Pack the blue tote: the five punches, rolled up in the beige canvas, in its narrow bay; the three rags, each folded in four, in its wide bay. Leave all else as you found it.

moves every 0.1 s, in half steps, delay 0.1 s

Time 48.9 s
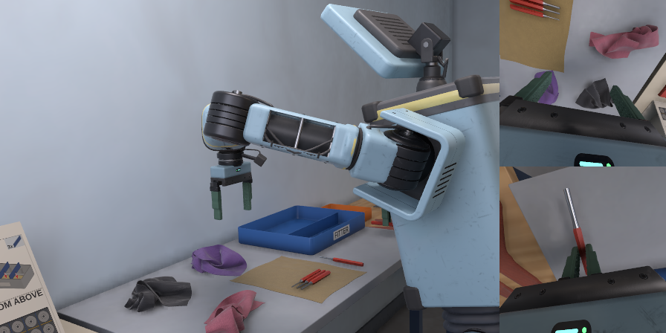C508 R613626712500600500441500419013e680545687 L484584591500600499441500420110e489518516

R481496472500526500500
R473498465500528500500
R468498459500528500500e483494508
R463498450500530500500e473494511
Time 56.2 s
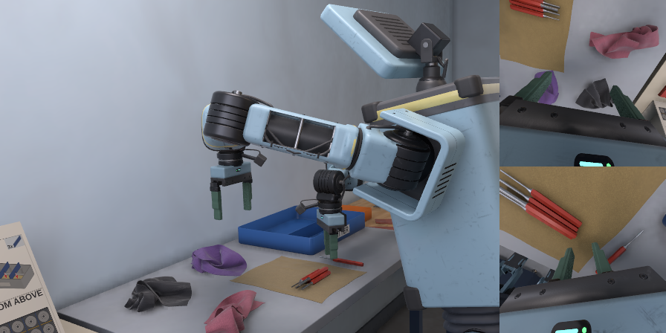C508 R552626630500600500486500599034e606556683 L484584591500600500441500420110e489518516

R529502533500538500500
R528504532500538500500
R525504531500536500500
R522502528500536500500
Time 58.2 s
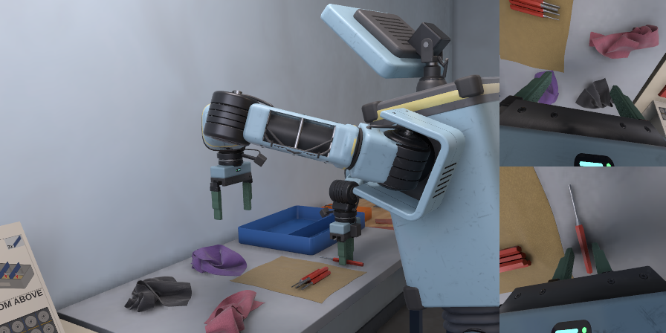C508 R565637645500600501562500579034e625562689 L484584591500600499441500420110e489518516

R502500506
hold
hold
hold
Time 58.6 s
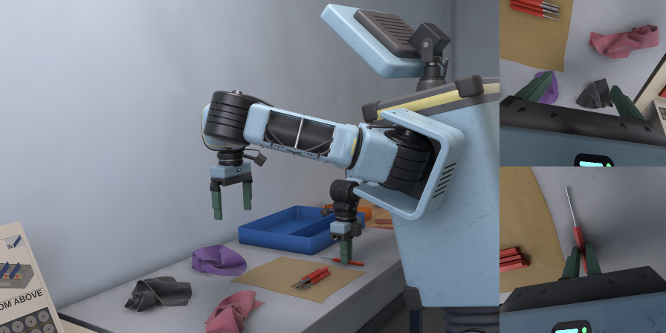C508 R565637646499600500562500579013e626562689 L484584591500600499441500420110e489518516

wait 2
R497482500500494497500
R496462498500486497500
R493456498500484500500
R493460495500486500500
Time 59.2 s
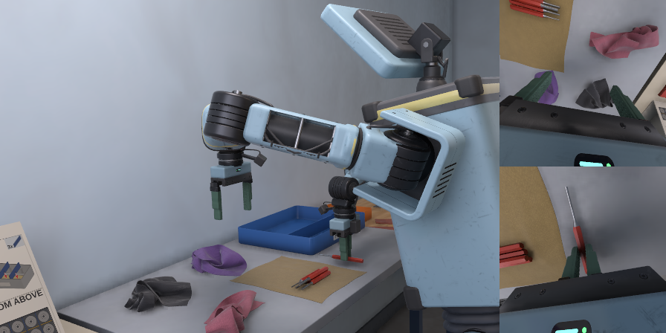C508 R565633646500600500558500582013e625560690 L484584591500600499441500420110e489518516

R492468493500486500500
R491476492500484500500
R488486491500476500500
R486492488500468500500e476488496
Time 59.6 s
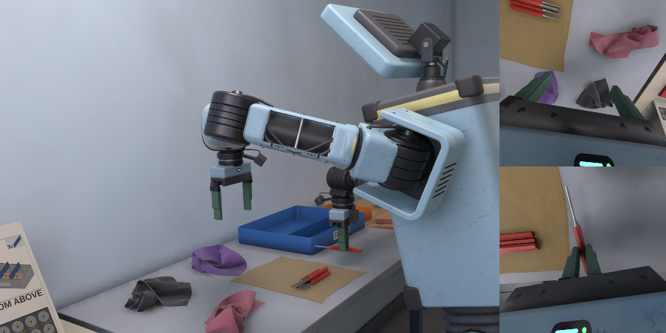C508 R563626644500600500548500588013e623557690 L484584591500600499441500420110e489518516

R482494484500464500500
R478494479500462500500
R475494474500462500500
R473496473500464500500
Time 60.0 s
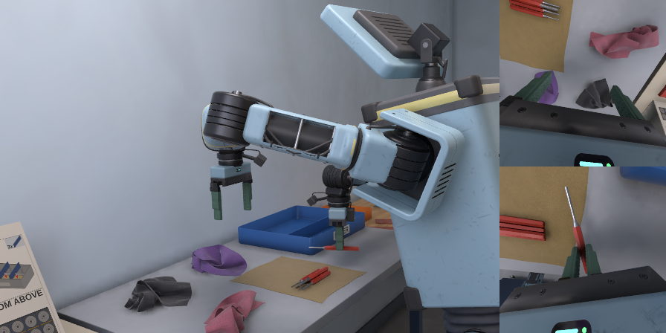C508 R560625641500600500523500597013e617555689 L484584591500600499441500420110e489518516

R472498471500464500500
R470498468500462500500
R468498466500462500500
R467496465500464500500
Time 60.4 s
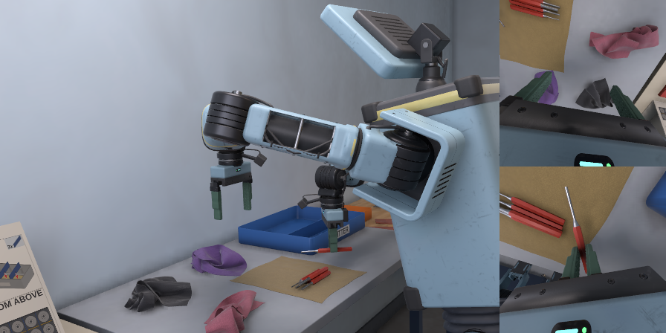C508 R553624635501600501495499600013e609555685 L484584591500600499441499420110e489518516

R467496465498464501500
R468498466498462501500
R470498468500462500500
R470498468500464500500e462490474
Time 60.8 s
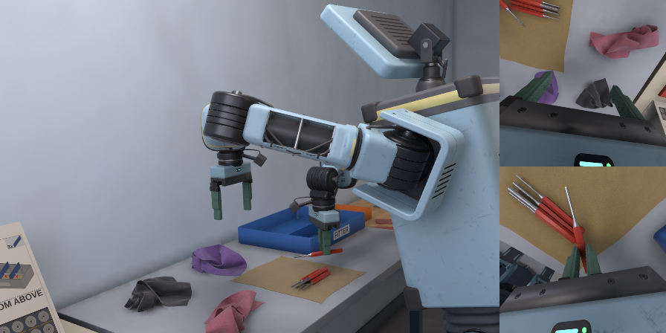C508 R546624627500600500468500595013e600555680 L484584591500600499441500420110e489518516

R472498471501464502500
R475498474501462502500
R479500476500462500500
R482498481498464501500
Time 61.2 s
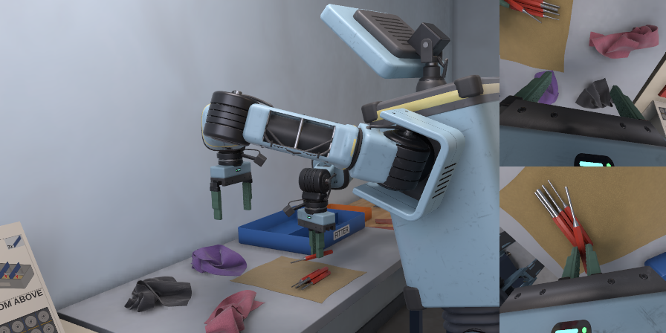C508 R540623621500600501442499582013e592554674 L484584591500600499441500420110e489518516

R486498486498464501500
R490500490500466500500
R492504493500478500500
R496510495
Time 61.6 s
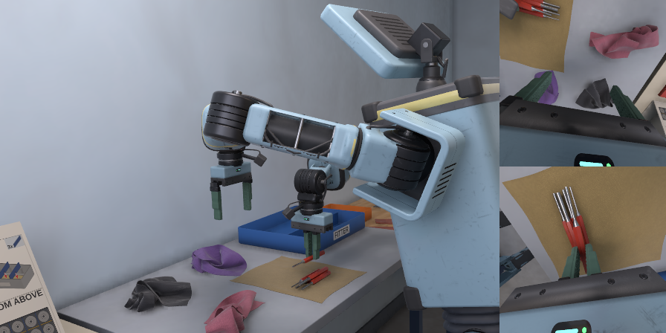C508 R537623617500600501422499563013e589553671 L484584591500600499441500420110e489518516

R498518497
R499524498
R499528498
R499528498
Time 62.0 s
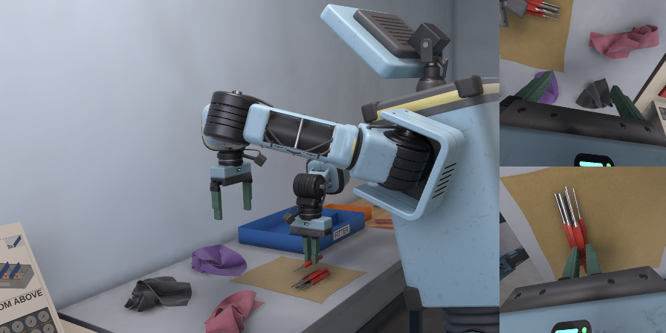C508 R536627617500600500420499560013e588555670 L484584591500600499441500420110e489518516

R499518498
hold
hold
hold
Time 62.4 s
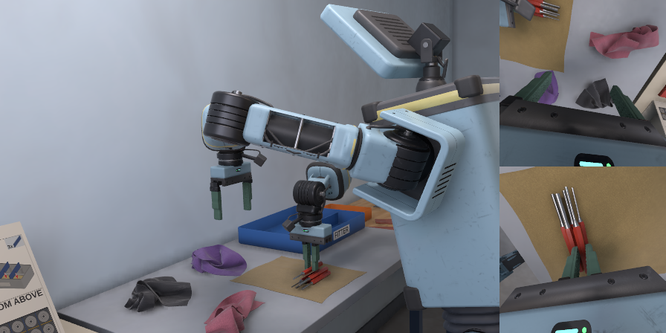C508 R536631616499600500420499560013e588558670 L484584591500600499441500420110e489518516

R503500500
R503504500
R502506499
R500504500
hold
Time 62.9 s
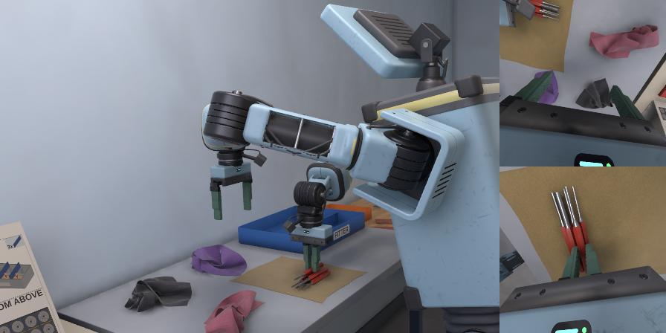C508 R536632616500600500420499560013e588558670 L484584591500600499441500420110e489518516

hold
hold
R500500500500500500509
hold
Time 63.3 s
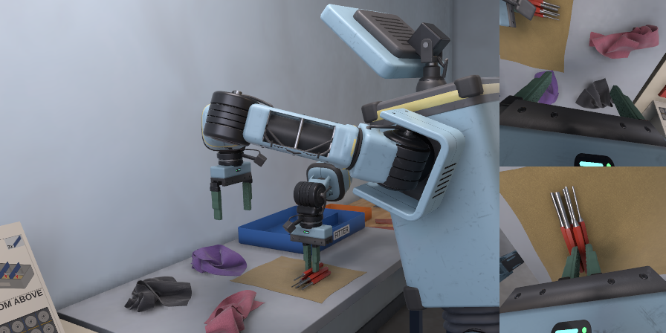C508 R536632617499600500420499561013e588558670 L484584591500600499441500420110e489518516

R500500500500500500511
hold
hold
hold
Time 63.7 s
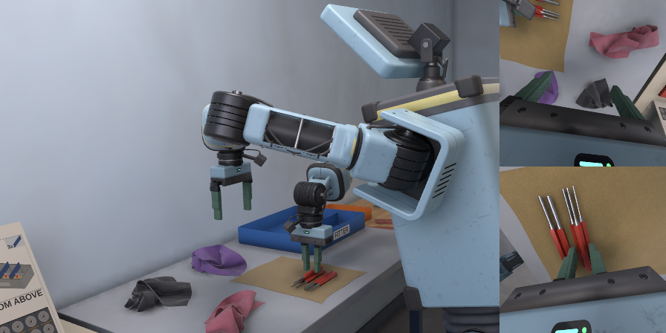C508 R536632617499600500420499561024e588558670 L484584591500600499441500420110e489518516

hold
hold
R501484502500500500503 L503502498500492500497
R504468502499500498504 L508506494500482500494
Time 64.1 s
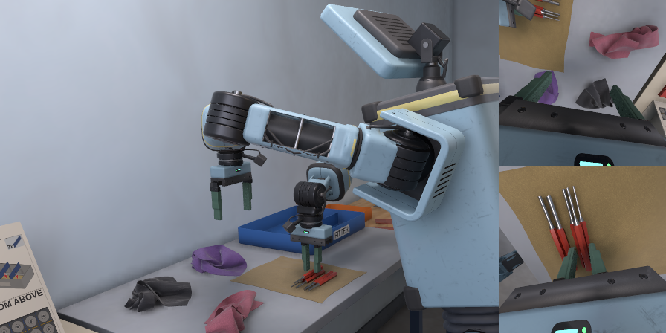C508 R536632617500600500420499560026e588558670 L484584591500600499441500419110e489518516

R505464503 L512508493500478500500
R505470503 L512512493500478500496
R507478505 L514514492502480499500
R508484507 L517514489502478499493
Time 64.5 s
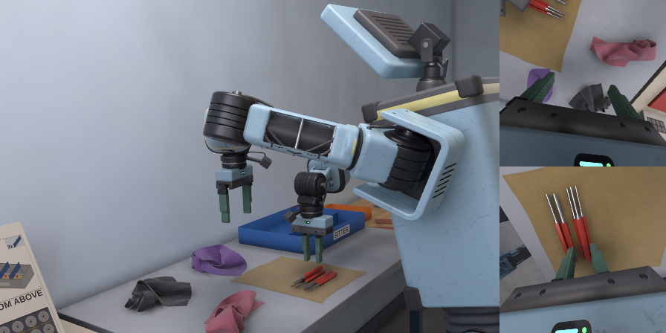C508 R537625617500600500420500560028e589555671 L486586589500600500455500411100e489518514

R513492507 L521516488500474500500
R519498508502500499503 L527520489500468500493
R527502509 L531526488500464500500
R533502510 L536530484500464500493e501498494
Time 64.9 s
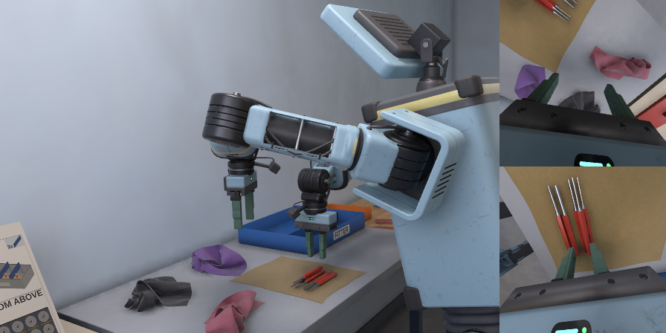C508 R541623619501600500420500560031e591553673 L491590587500600500475500403086e489519512

R541502511 L540534483500464500500e501498494
R546502510 L545536483500464500493e500502500
R549504510 L548540483500464500500
R549504510 L550542483499464498492
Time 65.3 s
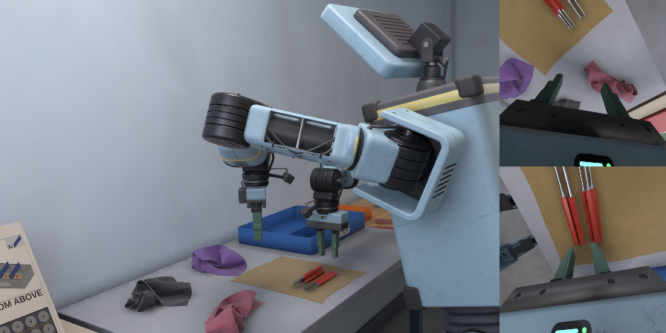C508 R550624621500600500420500560031e597553678 L501598583499600500502500400072e489519511

R547502508 L550542483500466497500
R547504508 L550544483502464499493
R543506507 L550542486500464500500
R538504503 L549542487500464500493
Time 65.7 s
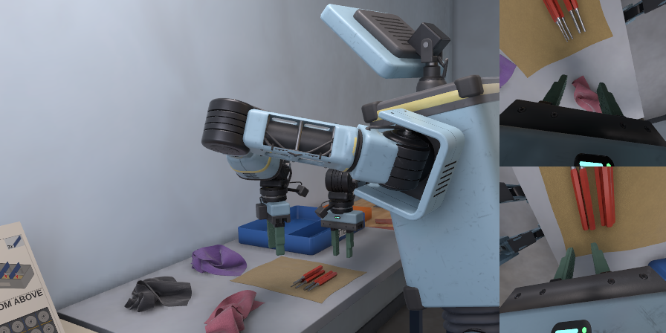C508 R560625623500600500420500560031e604553682 L511607580500600500529500404057e488522513

R530504502e516496510 L544542491500464500500
R521506501 L541542493500466500495e498516527
R514508499 L539540495499468498500e499516528
R510510497 L538540496499472498495e499522528
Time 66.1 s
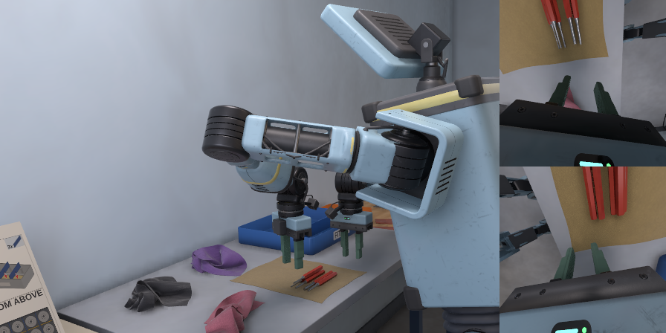C508 R566626623500600501420500560031e608553685 L521617578500600500552500415045e488526518

R509514498 L534540498500476500500e498526530
R506516498 L534540501500476500495
R506518498 L534538501500476500500
R506520498 L534538504502476499495
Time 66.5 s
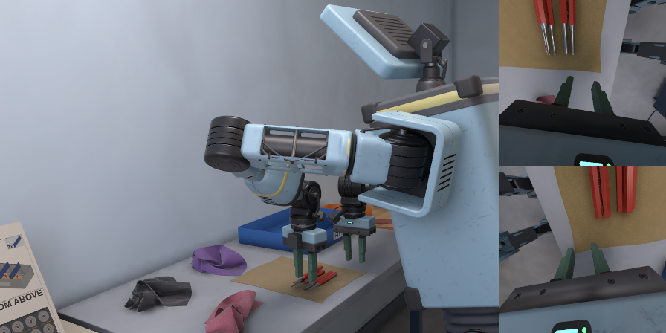C508 R568629623501600500420500561031e608555685 L529625578500600500568500427035e488532525

R503524498 L534540504502476499500
R502522499 L529538505500478500500
R500512500 L518522504500486500500
L507508502500494500500
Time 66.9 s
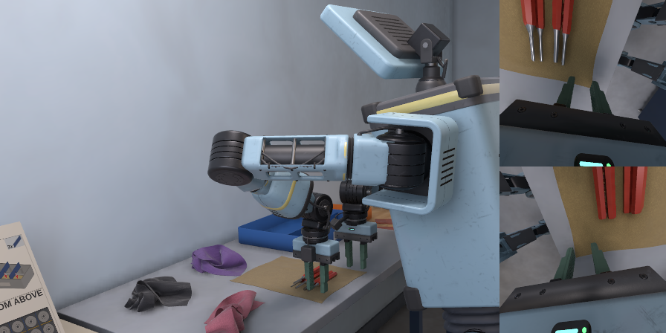C508 R569634622501600501420500561031e609558684 L535634578500600500579500439030e488540531

L500500500
R502502499
hold
R500500500
